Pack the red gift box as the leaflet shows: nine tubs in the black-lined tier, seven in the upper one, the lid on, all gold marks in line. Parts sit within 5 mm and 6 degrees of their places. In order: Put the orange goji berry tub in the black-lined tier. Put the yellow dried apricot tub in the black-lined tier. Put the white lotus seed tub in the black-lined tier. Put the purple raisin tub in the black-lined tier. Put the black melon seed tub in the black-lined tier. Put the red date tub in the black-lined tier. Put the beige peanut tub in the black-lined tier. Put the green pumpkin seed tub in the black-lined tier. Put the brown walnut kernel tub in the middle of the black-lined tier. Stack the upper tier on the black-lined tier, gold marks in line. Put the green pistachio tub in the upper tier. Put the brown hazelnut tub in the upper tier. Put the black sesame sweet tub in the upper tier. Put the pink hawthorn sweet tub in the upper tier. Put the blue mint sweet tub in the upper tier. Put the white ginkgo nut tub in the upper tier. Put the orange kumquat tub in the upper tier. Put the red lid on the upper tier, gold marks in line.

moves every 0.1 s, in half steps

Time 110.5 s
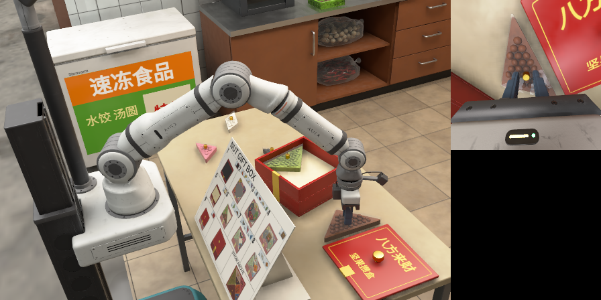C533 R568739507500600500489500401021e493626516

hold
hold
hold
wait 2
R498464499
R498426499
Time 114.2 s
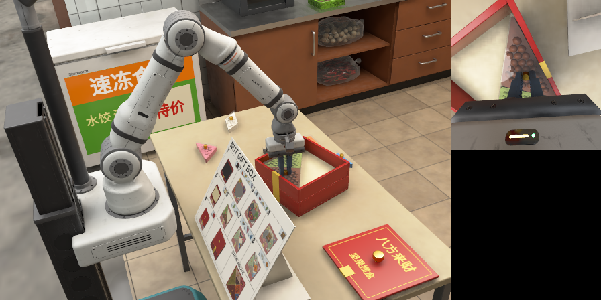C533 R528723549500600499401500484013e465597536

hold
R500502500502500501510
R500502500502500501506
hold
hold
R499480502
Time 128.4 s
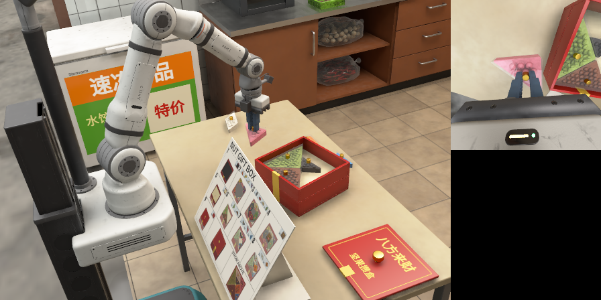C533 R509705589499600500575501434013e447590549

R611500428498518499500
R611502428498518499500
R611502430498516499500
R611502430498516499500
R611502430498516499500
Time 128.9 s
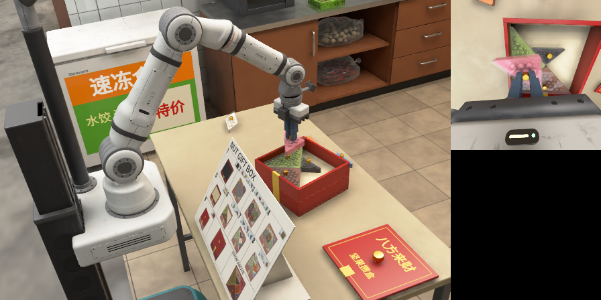C533 R538705569499600500564501423013e464598544

R609506429500514500500
R604510433501512498500
R583514446500508497500
R557516464498506499500
R530512483
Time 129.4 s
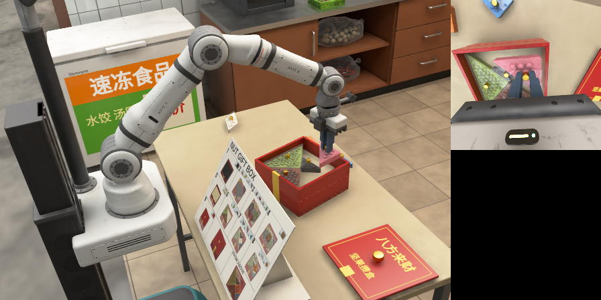C533 R562707554499600500556501417013e480610539

hold
hold
hold
R500510500500500497500
R502520501
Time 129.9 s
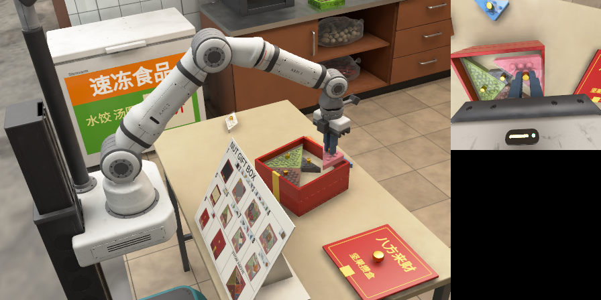C533 R564709553500600499556500417013e481611538

R500526500
R500528500
R500532500
R500532500
R500530500
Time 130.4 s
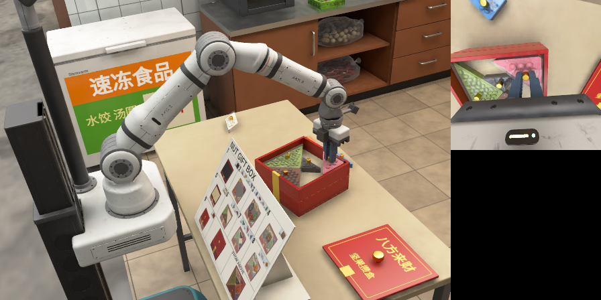C533 R564717553500600499556499417013e484614539

R500526500
R503522500
R504516498
R504510498
R501504498
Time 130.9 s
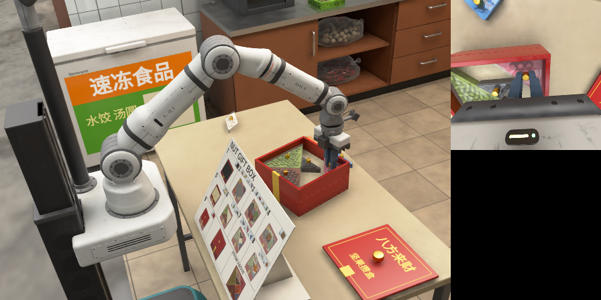C533 R565723553500600499556500417013e486616539

R500502500
hold
hold
R500500500500502500510
R500500500500502500506
hold
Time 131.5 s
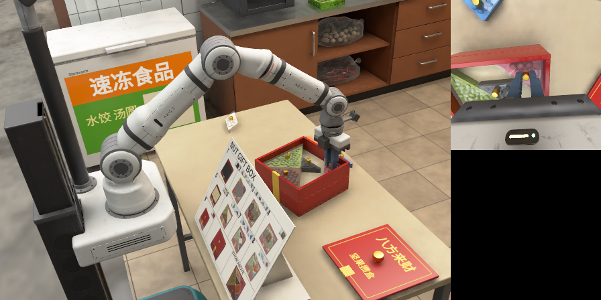C533 R565723553500600500555500417019e486617539

hold
R500482500
R500452503
R511436527
R531444567
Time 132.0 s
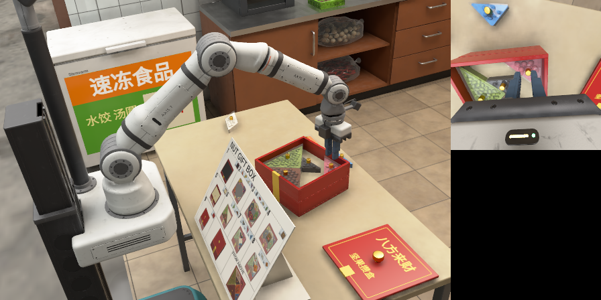C533 R567713557500600500555500417019e484614540

R545468596500502500500
R552488610500504500500
R551512606502504501508
R545540596502504501500
R533556573
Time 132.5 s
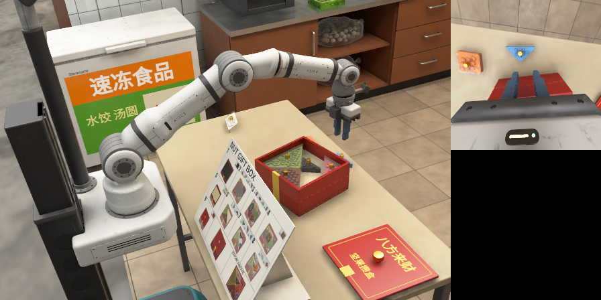C533 R579714582499600500553500415027e493633554

R518558541
R507542513
R502520501
hold
R500498500
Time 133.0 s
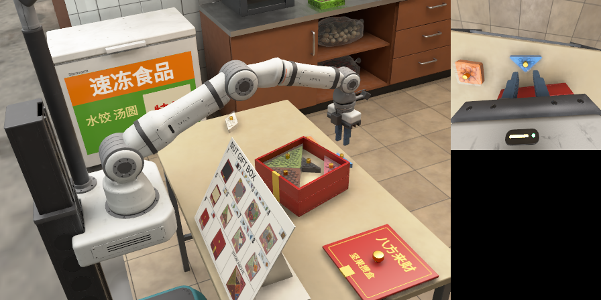C533 R581723587500600500552500415027e496642557

hold
R500514500
R500540500500502500500
R500558500
R500560500
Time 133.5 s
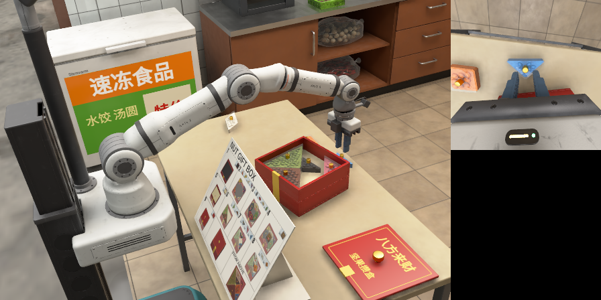C533 R581732587499600500552500414027e498645558

R497548500
R500532500
R500518500
hold
hold
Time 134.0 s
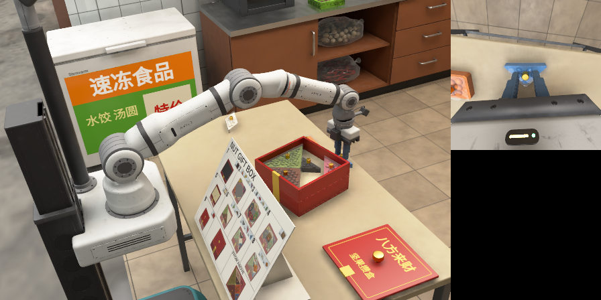C533 R581738588499600500552500414027e499649558

hold
R500500500501500498473
hold
hold
hold
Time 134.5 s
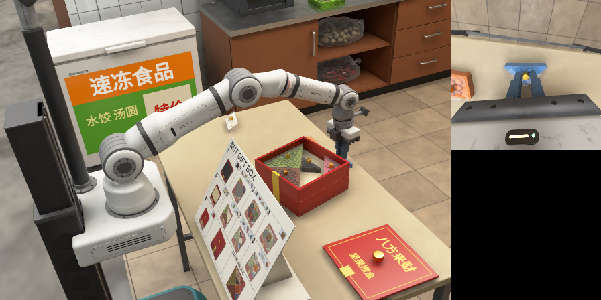C533 R581738588500600501552500414013e499648558

hold
hold
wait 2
R500468500
R498432499
R495400496
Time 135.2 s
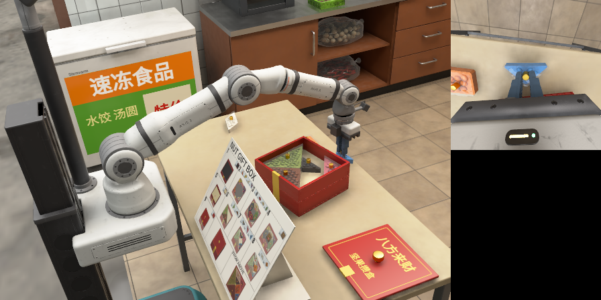C533 R581732588500600501552500414012e497645557

R492390488499504502500
R475396464499524502500
R457414439500546500500
R442438419500564500500
R436462411500572500500
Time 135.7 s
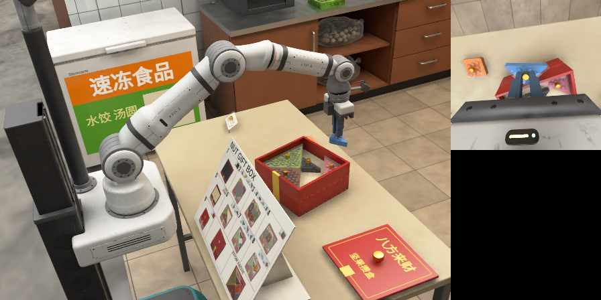C533 R573707575501600500523500403012e487622549

R437482410500576500500
R437492410500578503500
R436498411500578503500
R435500409500578500500
R434502407500572500500
